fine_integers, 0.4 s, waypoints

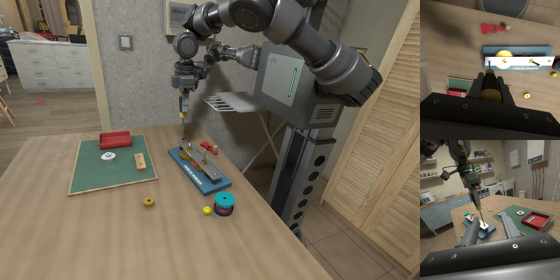R 476 -236 217, 45 89 -4, 89 -45 0, 46. L 511 -19 202, 0 -1 -100, -1 100 -1, 29. Base. Camera 673 698 462, -32 -82 -47, -94 32 8
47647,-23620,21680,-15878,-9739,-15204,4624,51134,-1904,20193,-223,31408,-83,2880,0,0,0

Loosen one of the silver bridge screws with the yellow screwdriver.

47685,-23624,21625,-15881,-9737,-15194,4624,50948,-2131,19784,-14237,28039,-62,49,1,0,1
